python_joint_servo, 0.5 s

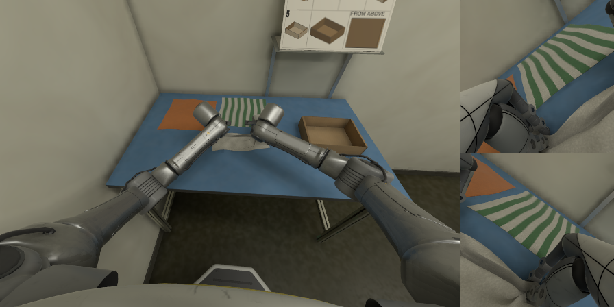R joints 52 25 -58 79 28 -63 59, 763 -60 818, 0 7 -100, 99 11 1, 0, tips 17 42 134, 26 54 136, 2 55 136, -11 50 131. L joints 39 15 -31 80 8 -73 40, 764 129 821, 5 0 -100, -100 0 -5, 0, tips 17 -40 133, 26 -52 135, 5 -49 134, -11 -51 132. Torso joints 722. Base. Head 5 50. Camera 133 7 1416, 64 6 -77, 9 -100 0
right.servo_j([0.912, 0.445, -1.015, 1.385, 0.492, -1.103, 1.026])
right.gripper.move(0.000)
right.move_thumb(0.017, 0.042, 0.134)
right.move_index(0.026, 0.054, 0.136)
right.move_middle(0.002, 0.055, 0.136)
right.move_ring(-0.011, 0.050, 0.131)
left.servo_j([0.686, 0.259, -0.547, 1.399, 0.141, -1.272, 0.706])
left.gripper.move(0.000)
left.move_thumb(0.017, -0.040, 0.133)
left.move_index(0.026, -0.052, 0.135)
left.move_middle(0.005, -0.049, 0.134)
left.move_ring(-0.011, -0.051, 0.132)
torso.move(0.722)
base.move(0.000, 0.000, 0.000)
head.move(0.086, 0.871)

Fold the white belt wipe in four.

right.servo_j([0.895, 0.478, -0.996, 1.491, 0.467, -1.163, 1.060])
right.move_thumb(0.023, 0.081, 0.114)
right.move_index(0.018, 0.030, 0.123)
right.move_middle(0.006, 0.042, 0.129)
right.move_ring(-0.011, 0.051, 0.132)
left.servo_j([0.666, 0.270, -0.532, 1.498, 0.139, -1.341, 0.707])
left.move_thumb(0.021, -0.074, 0.116)
left.move_index(0.018, -0.030, 0.123)
left.move_middle(0.005, -0.039, 0.129)
left.move_ring(-0.011, -0.052, 0.132)
